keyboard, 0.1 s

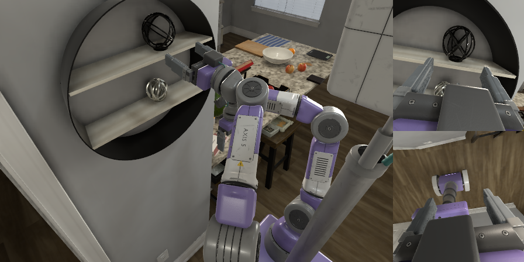R 124 677 690, 0 100 0, 72 0 69, 94. L -33 276 607, -69 -14 71, 72 0 69, 94. Camera 2006, -1 67 74, 100 1 0

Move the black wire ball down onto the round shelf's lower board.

R> r9 L> r10
